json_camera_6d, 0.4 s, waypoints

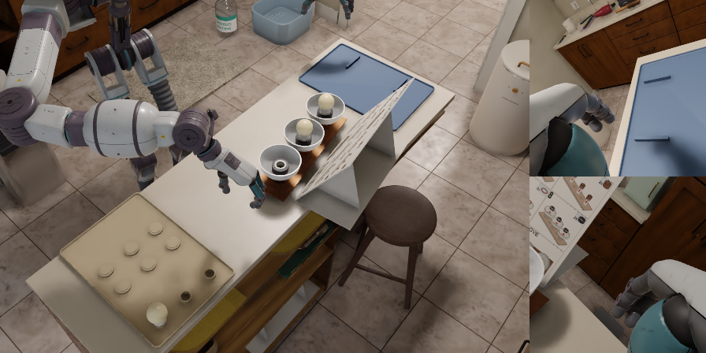R -65 48 1392, -1 62 78, 90 34 -26, 68, tips 21 14 153, 34 102 155, 9 102 155. L 224 -596 1865, 0 63 77, -99 -11 9, 119, tips 22 22 148, 30 -138 149, 6 -138 150. Camera 1267, 0 -63 -78
{"right": {"position": [-0.065, 0.048, 1.392], "rotation": [0.429, -0.705, 0.565, 0.903, 0.342, -0.259], "gripper": 0.068, "thumb": [0.021, 0.014, 0.153], "index": [0.034, 0.102, 0.155], "middle": [0.009, 0.102, 0.155]}, "left": {"position": [0.224, -0.596, 1.865], "rotation": [-0.137, 0.767, -0.627, -0.991, -0.105, 0.088], "gripper": 0.119, "thumb": [0.022, 0.022, 0.148], "index": [0.030, -0.138, 0.149], "middle": [0.006, -0.138, 0.150]}}

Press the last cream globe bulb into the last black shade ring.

{"right": {"position": [-0.149, 0.151, 1.319], "rotation": [0.444, -0.701, 0.558, 0.896, 0.353, -0.270], "gripper": 0.068, "thumb": [0.021, 0.014, 0.153], "index": [0.034, 0.103, 0.155], "middle": [0.009, 0.102, 0.155]}, "left": {"position": [0.225, -0.597, 1.865], "rotation": [-0.137, 0.768, -0.626, -0.991, -0.105, 0.088], "gripper": 0.119, "thumb": [0.021, 0.022, 0.147], "index": [0.030, -0.138, 0.149], "middle": [0.006, -0.138, 0.150]}}
